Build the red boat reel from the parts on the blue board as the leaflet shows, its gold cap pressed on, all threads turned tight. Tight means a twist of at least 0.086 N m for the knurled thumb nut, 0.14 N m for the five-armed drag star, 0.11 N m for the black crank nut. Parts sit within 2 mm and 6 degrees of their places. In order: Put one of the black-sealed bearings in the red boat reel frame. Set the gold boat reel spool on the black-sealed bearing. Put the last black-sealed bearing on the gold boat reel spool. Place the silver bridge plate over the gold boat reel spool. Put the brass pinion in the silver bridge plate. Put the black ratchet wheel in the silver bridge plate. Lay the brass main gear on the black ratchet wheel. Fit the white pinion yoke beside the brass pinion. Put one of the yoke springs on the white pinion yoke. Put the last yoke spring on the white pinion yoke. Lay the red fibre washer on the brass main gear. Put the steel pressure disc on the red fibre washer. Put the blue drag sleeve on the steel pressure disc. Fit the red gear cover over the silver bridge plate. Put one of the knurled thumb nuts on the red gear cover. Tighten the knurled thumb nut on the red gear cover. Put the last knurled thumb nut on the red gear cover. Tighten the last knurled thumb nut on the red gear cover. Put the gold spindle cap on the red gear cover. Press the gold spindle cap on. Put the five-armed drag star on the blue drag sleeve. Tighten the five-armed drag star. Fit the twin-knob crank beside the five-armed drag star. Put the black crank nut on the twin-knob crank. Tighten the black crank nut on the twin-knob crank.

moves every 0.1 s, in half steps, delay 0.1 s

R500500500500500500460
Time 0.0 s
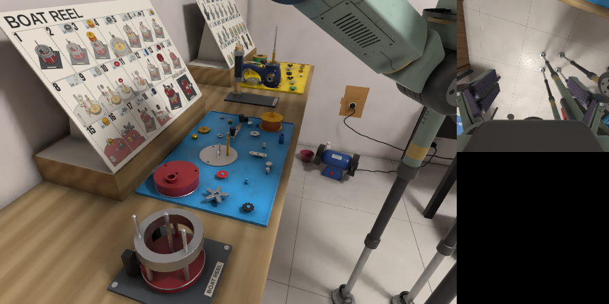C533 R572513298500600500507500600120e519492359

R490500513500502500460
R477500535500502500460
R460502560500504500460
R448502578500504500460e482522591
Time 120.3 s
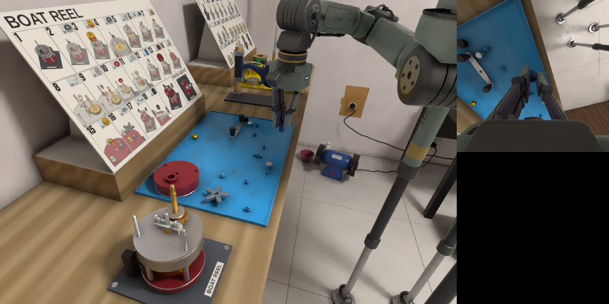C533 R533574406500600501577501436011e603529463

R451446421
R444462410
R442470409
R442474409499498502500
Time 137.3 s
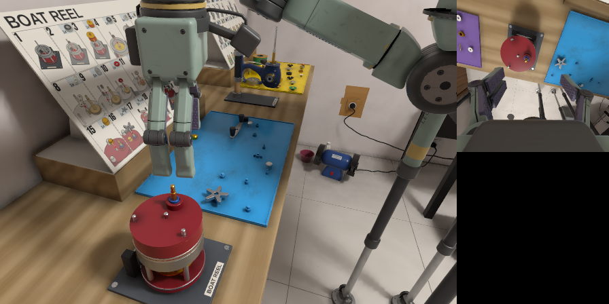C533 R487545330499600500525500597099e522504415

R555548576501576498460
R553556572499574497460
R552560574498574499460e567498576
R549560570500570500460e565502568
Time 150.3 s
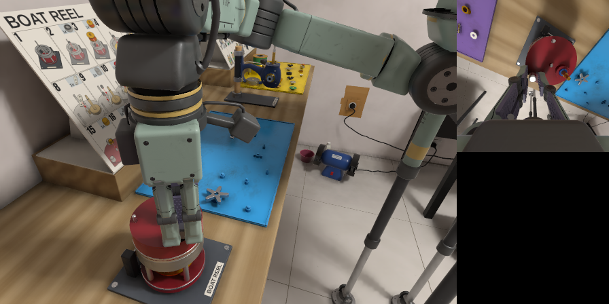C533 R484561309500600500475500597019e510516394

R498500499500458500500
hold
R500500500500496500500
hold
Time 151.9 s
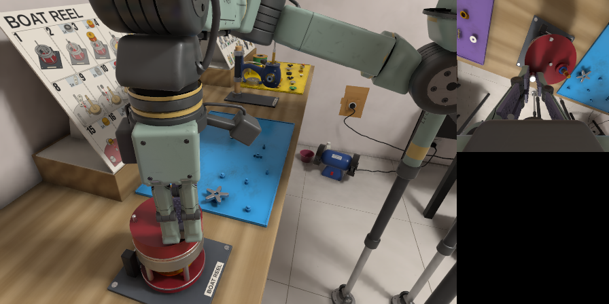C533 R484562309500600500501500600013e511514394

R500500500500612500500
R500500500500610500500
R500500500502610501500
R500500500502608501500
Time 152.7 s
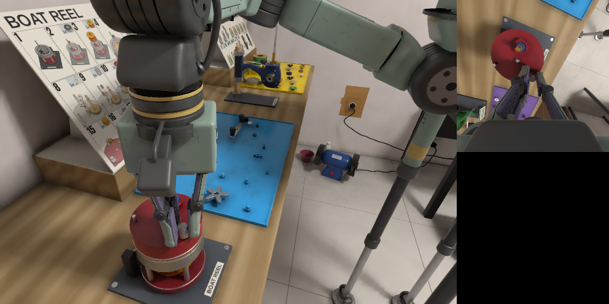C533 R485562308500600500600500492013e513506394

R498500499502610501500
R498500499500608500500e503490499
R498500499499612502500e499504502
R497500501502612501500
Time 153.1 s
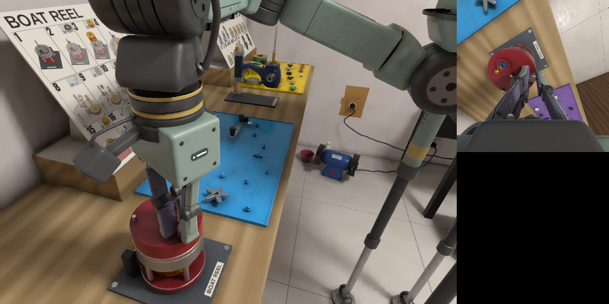C533 R485562308501600500561500421013e514505394

R497500501500612500500e500500500
R499500502500610500500e498506503
R499500502500608500500
R499500502502608501500e500502500
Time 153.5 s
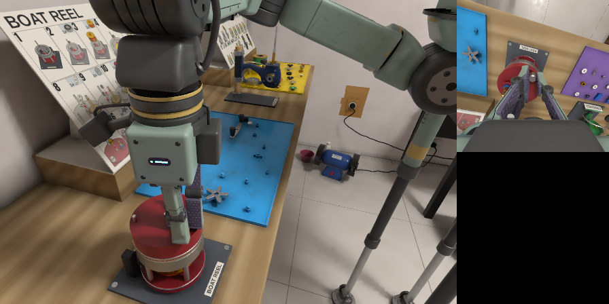C533 R484562308501600500473500404013e514505394

R499500502502612501500e498504499
R499500502500610500500
R499500502500608500500
R499500502500612500500
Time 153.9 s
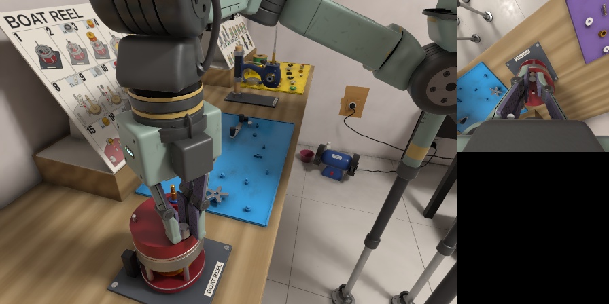C533 R484562308500600500417500445013e514504394

R499500502500588500500e508480498
R499500502500542500500
hold
hold
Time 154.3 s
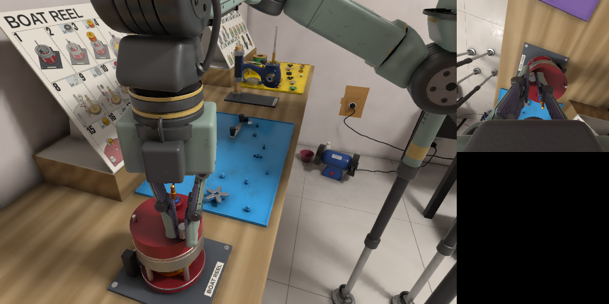C533 R484562308500600500400500502013e515500394

R500500500500498500510
R500500500500498500506
hold
R500500500
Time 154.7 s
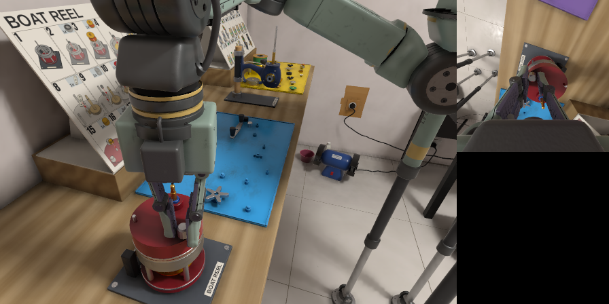C533 R484562309500600500400500502019e516500394

R500500500500492500500
R500500500500456500500
R500500500500416500500
R501500498500396500500
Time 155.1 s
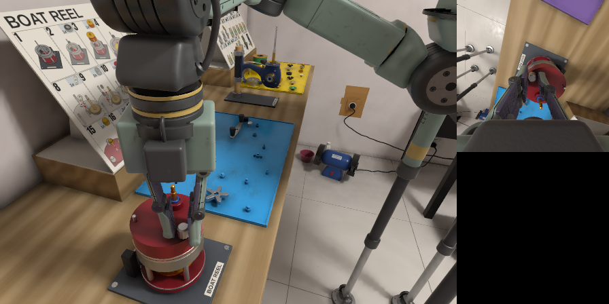C533 R484562309500600500401500488019e515501394

R501500498502390501500
R501500498502390501500
R500500500500392500500
R500500500500392500500
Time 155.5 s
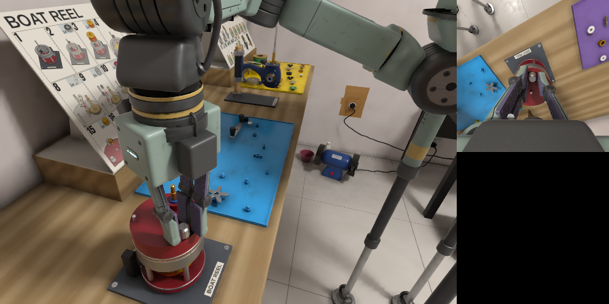C533 R484562308500600500439500421019e513506394

R500500500500392500500e489532498
R500500500500392500500
R500502500500390500500
R500500500500390500500
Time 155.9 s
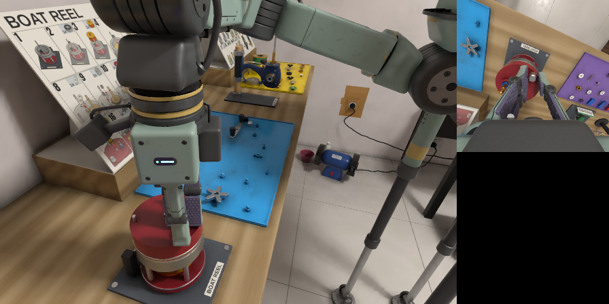C533 R484562308500600500514500401019e511513394

R502500501500390500500
R500500500500394500500
R500500500502392501500e499500497
R500500500500390500500e503488502
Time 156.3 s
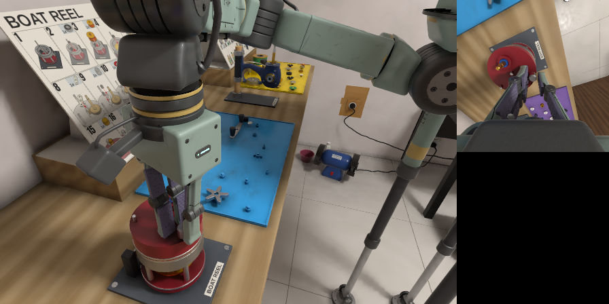C533 R484562308500600500582500442019e510517394

R502500501500392500500
R499500502500390500500
R500500500500392500500e500502500
R500500500500390500500e503488502
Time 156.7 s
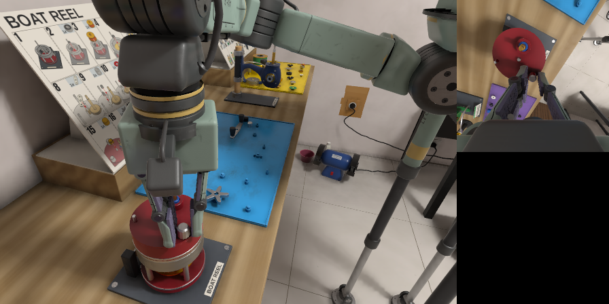C533 R484562309500600500598500519019e510517394

R500498500500394500500
R500500500500392500500
R500502500500392500500e500500500
R500500500500394500500e503488502
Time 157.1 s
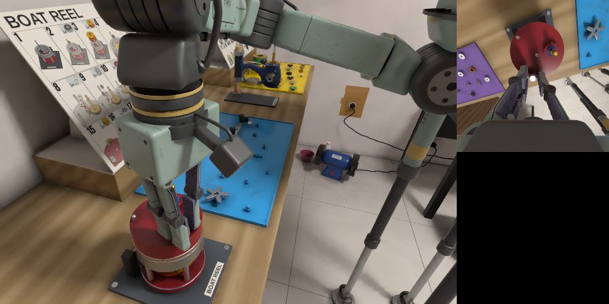C533 R484561309500600500553500585019e510517394

R500498500500390500500
R499500502500392500500
R497502501500398500500
R500500500500426500500e501494498
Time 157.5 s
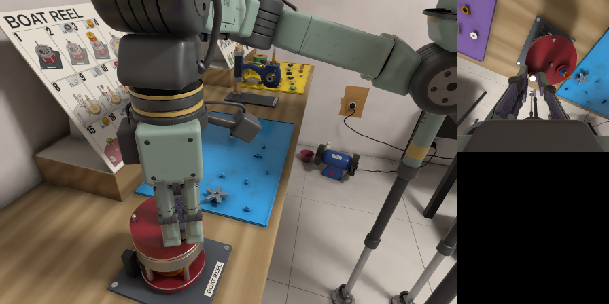C533 R484562309500600500467500594019e510518394

R501500498500458500500e506476501
R500500500500484500500
R500500500500496500500
hold
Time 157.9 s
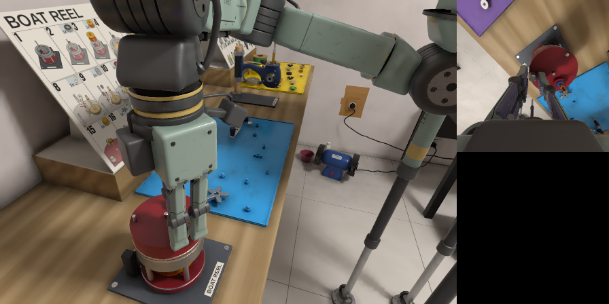C533 R484562309500600500442500581019e510515394

R500500500500500500481
hold
hold
hold
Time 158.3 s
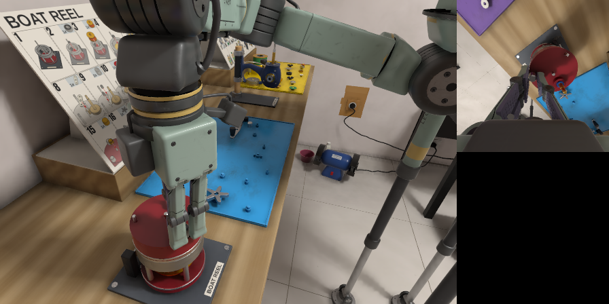C533 R484562309500600500441500581014e510515394

hold
hold
R500500500500508500500
R500500500500546500500
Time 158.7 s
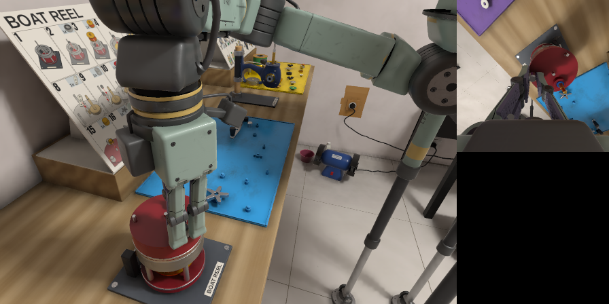C533 R484562309500600500442500581013e510515394

R500500500500588500500
R500500500500606500500
R500500500500608500500
R500500500500608500500
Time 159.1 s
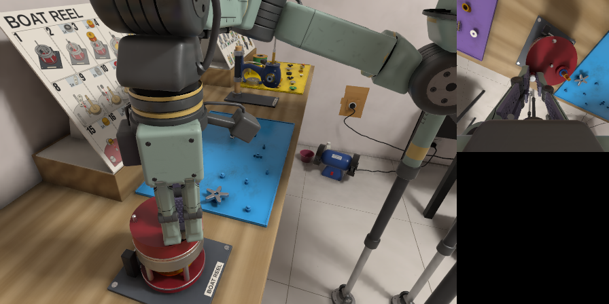C533 R484562309500600500492500600013e511512394

R500500500500612500500
R500500500500612500500
R500500500500612500500
R500500500500612500500e501494498
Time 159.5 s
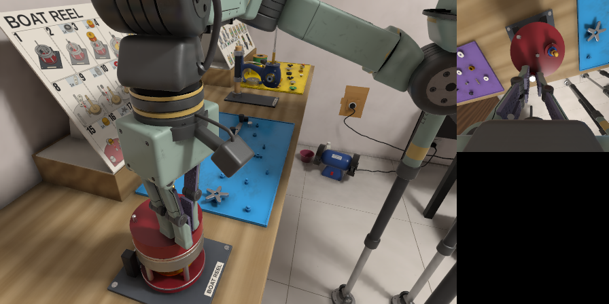C533 R485562309500600500567500574013e513507394

R500500500500610500500
R500500500500608500500e499500497
R498500499500612500500e497506498
R498500499500610500500
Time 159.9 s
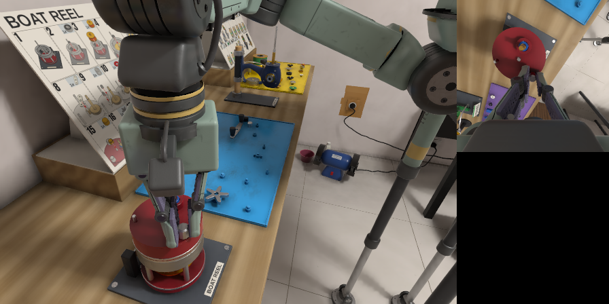C533 R485562308500600500600500501013e513505394

R498500499500612500500e498504499
R498500499500610500500
R498500499500610500500e504488498
R497500501500612500500e498502499
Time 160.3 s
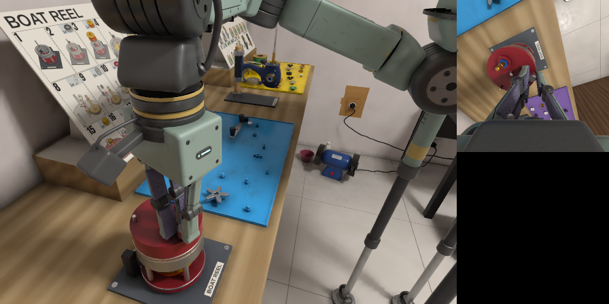C533 R485562308500600500569500427013e513506394

R497500501500612500500e498504499
R497500501500612500500e501496498
R497500501500610500500e498504499
R499500502500610500500
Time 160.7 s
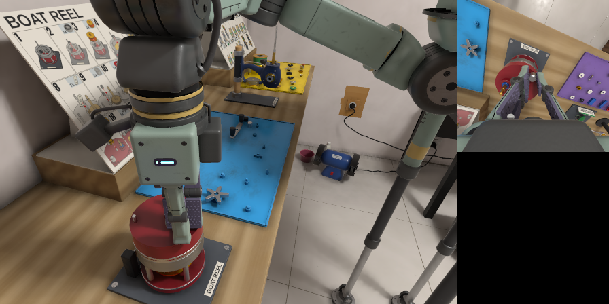C533 R485562308500600500493500400013e513505394

R499500502500608500500e500500500
R499500502500612500500e498504499
R499500502500610500500
R499500502500610500500
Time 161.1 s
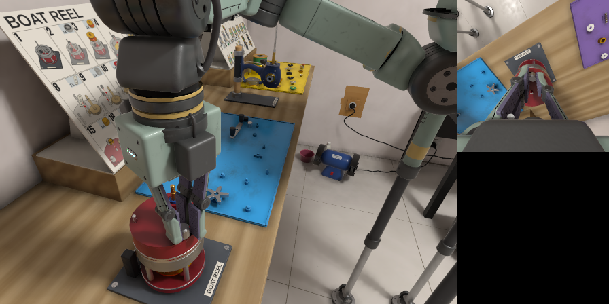C533 R484562308500600500415500447013e514505394

R499500502500602500500e509476496
R499500502500566500500
R499500502500522500500
hold
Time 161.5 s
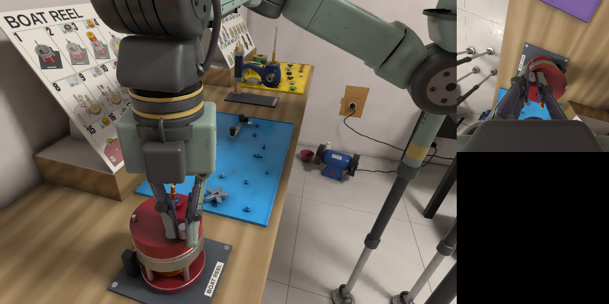C533 R484562308500600500400500501013e515501394

hold
R500500500500500500510
R500500500500500500506
hold
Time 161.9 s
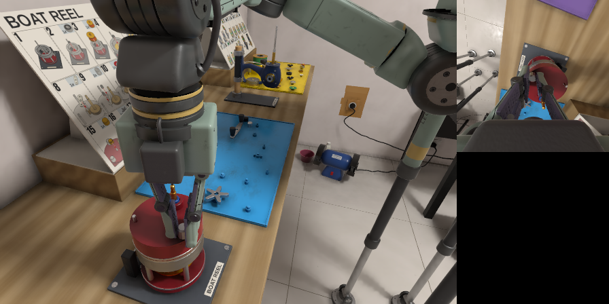C533 R484562308500600500400500504014e515501394

hold
R500500500500492500500
R500500500500454500500
R500500500500414500500
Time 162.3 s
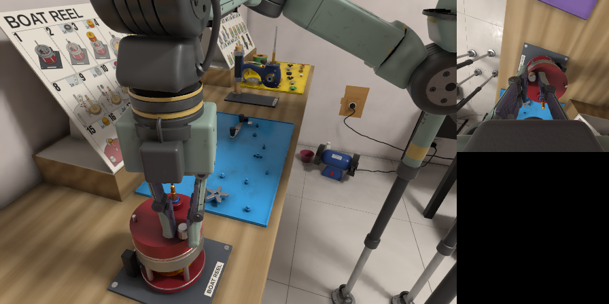C533 R484562308500600500400500501019e515501394

R500500500500394500500
R500500500502390501500
R501500498502392501500
R501500498500390500500
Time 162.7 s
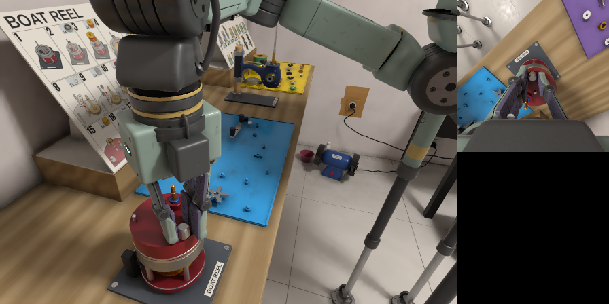C533 R484562309500600500423500436019e513506394

R500500500500390500500e490532501
R499500502500390500500
R500500500500390500500
R501500498500390500500
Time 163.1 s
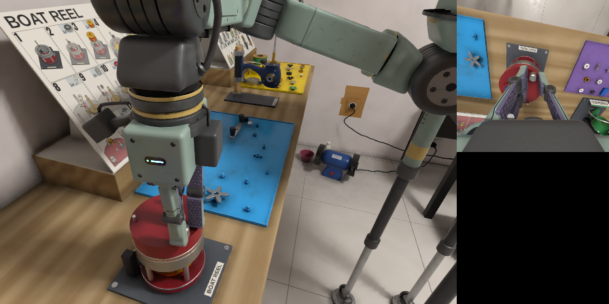C533 R484562308500600500494500400019e511512394

R500500500500392500500
R500500500500392500500
R502500501500392500500
R502500501502390501500e502492501
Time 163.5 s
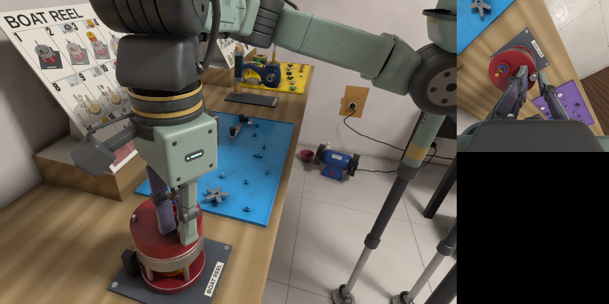C533 R484562308500600500568500427019e510516394

R500500500500390500500
R500500500500394500500
R500502500500390500500e498508499
R500500500500390500500e503488502
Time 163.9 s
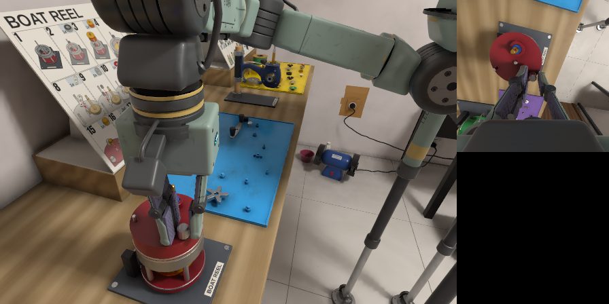C533 R484562309500600500600500499019e510517394

R500498500500392500500
R499500502500392500500
R500502500500394500500e498508499
R500500500500390500500e503486502
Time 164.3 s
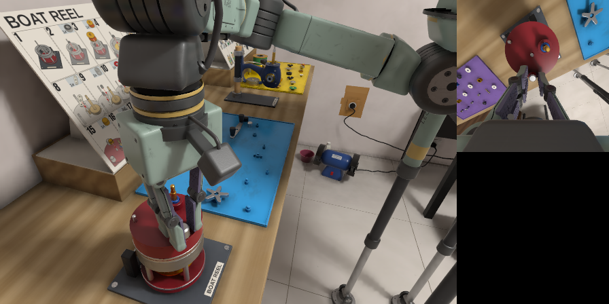C533 R484562309500600500569500572019e510517394

R500498500500390500500
R500500500500392500500
R498502499500390500500e498510499
R498500499500394500500e504484500
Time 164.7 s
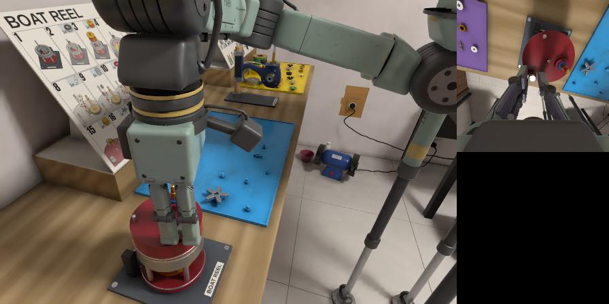C533 R484562309500600500496500600019e510517394

R500498500500426500500
R502498501500462500500
R500502500500484500500
hold
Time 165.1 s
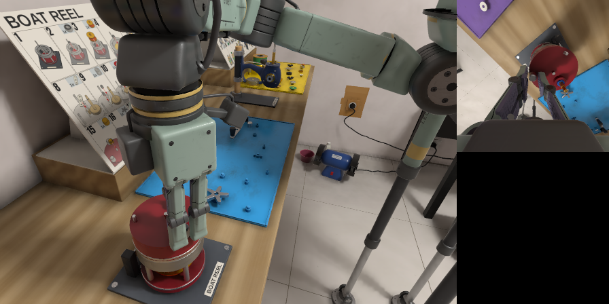C533 R484561309500600500443500582019e510516394

hold
R500500500500502500481
hold
R500500500500500500500
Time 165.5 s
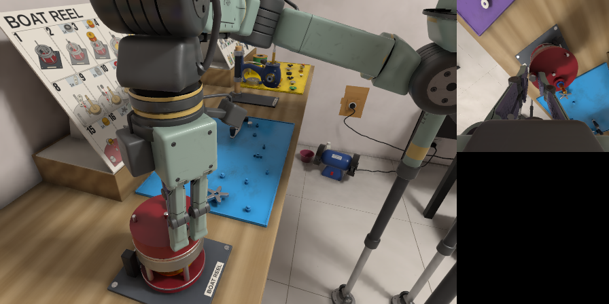C533 R484562309500600500442500581019e510516394

hold
hold
hold
R500498500500508500500
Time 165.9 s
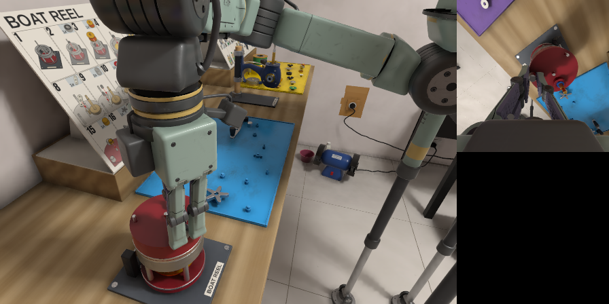C533 R484562309500600500442500581013e510516394

R500498500500546500500
R500498500500586500500
R500498500500606500500
R500500500500610500500
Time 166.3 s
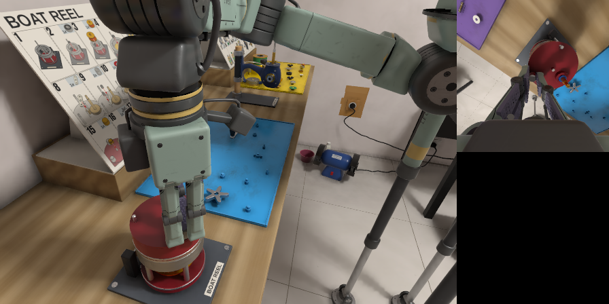C533 R484562309500600500471500596013e511514394

R500500500500612500500
R500498500500608500500
R500500500500612500500
R500500500500612500500
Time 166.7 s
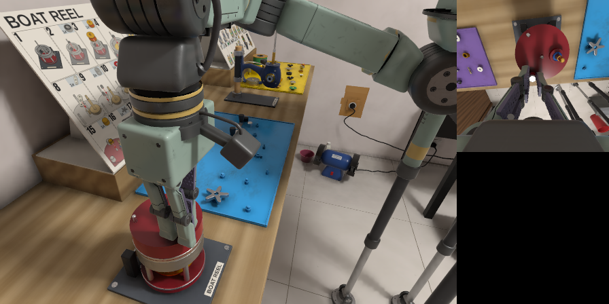C533 R485562309500600500550500587013e512509394

R500500500500612500500e505484499
R500498500500610500500e501496498
R498498499500610500500
R498500499500610500500e498504499
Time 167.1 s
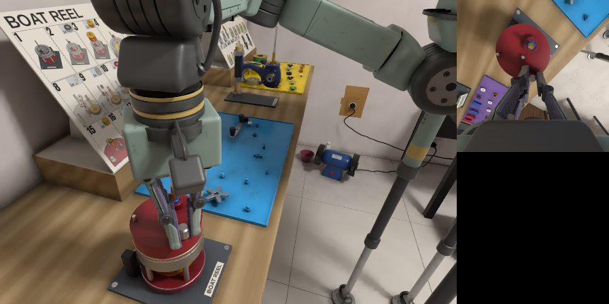C533 R485562309500600500598500521013e513506394

R498500499500612500500e497506498
R498498499500612500500
R498500499502612501500e501498498
R498500499502610501500e498504499
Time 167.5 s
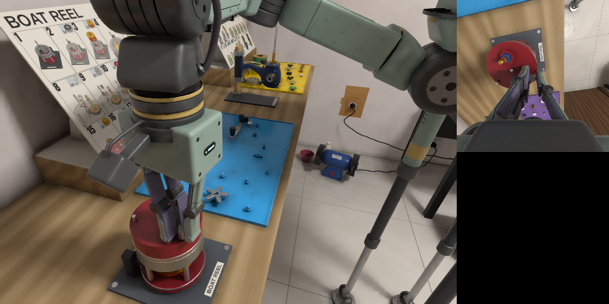C533 R485562308500600500582499443013e514505394

R497500501500610500500e502496501
R497498501500612500500e499502502
R497500501500612500500
R499500502500610500500e500500500
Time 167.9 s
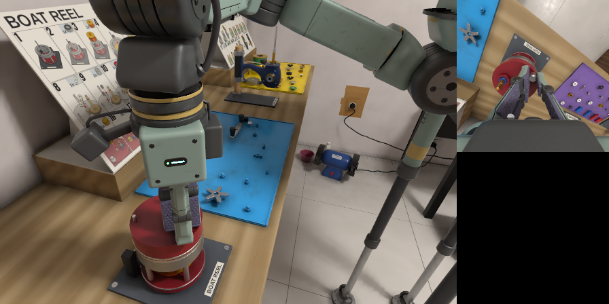C533 R485562308501600500504500400013e513505394

R499500502502612501500e498506499
R499498502502610501500
R499498502500610500500e500500500
R499500502500610500500e497506501
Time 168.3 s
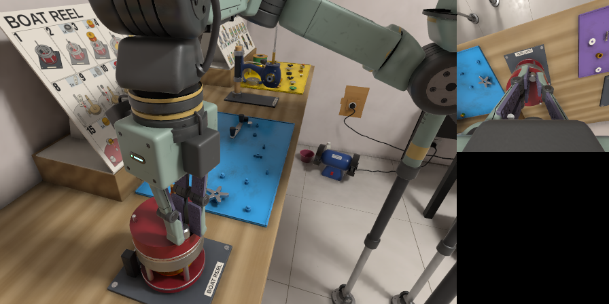C533 R484562308500600500436500423013e514505394

R499498502500612500500
R499498502500602500500
R499498502500566500500
R500498500500524500500
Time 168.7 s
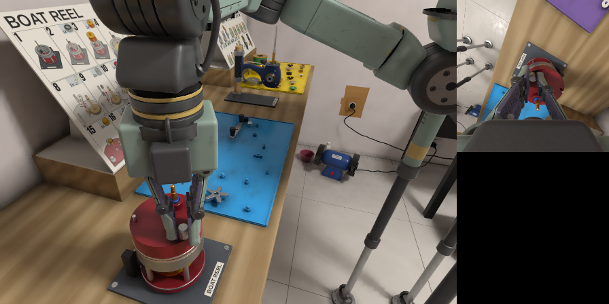C533 R484562308500600500400500492013e514503394

hold
hold
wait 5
R500496500502500501510
R500496500502500501506
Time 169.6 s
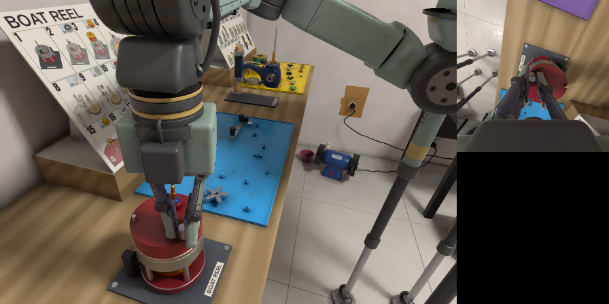C533 R484562308500600500400500502013e515502394

R500498500
hold
R500502500500476500500
R500500500500434500500
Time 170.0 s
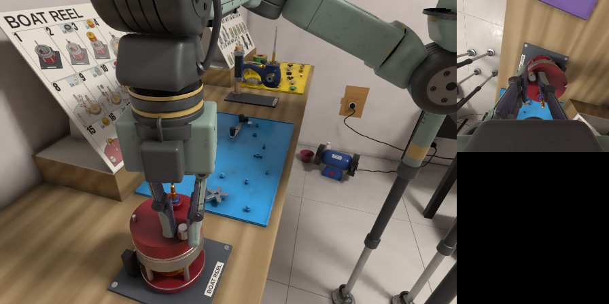C533 R484561308500600500400500502019e515502394

R500500500500402500500
R500500500501394498500
R500500500501392498500e488532500
R500500500500390500500
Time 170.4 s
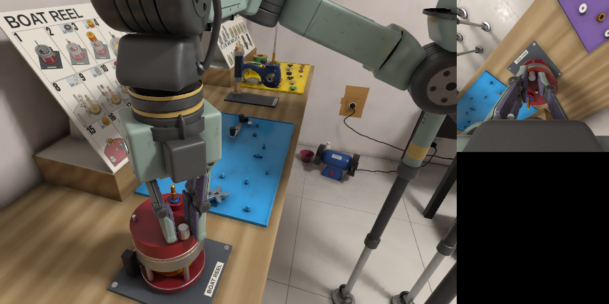C533 R484561308500600500417500444019e513506394

R500502500500392500500
R501500498500392500500
R501500498500390500500
R500500500500392500500
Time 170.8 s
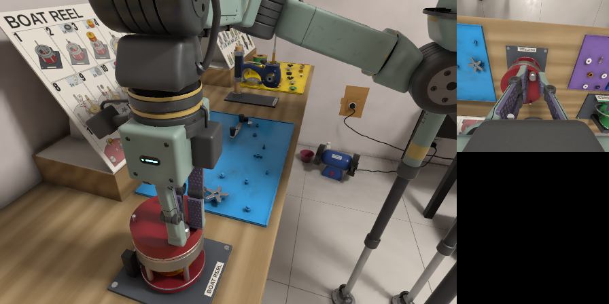C533 R484562308500600500484500401019e511512394

R502500501500392500500
R502500501500392500500e494526499
R500500500500390500500e497514498
R500502500500392500500e503488499
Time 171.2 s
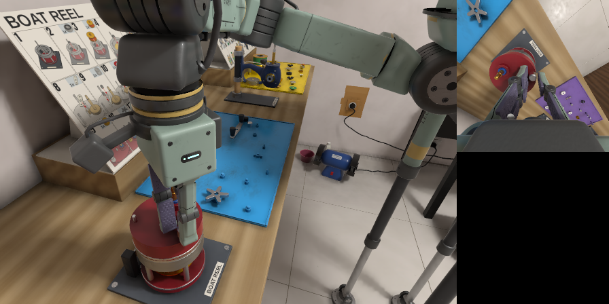C533 R485561308500600500561500421019e510517394

R500498500500392500500
R502498501500392500500
R500502500500392500500e498506499
R500502500500390500500e503488502
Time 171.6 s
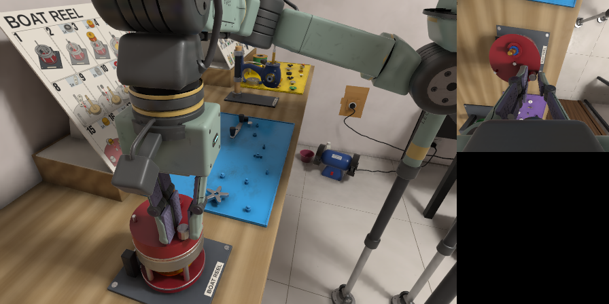C533 R485561308500600500599500489019e510517394

R500498500500392500500
R499498502500392500500
R499502502500390500500e499506502
R500502500500390500500e503488502
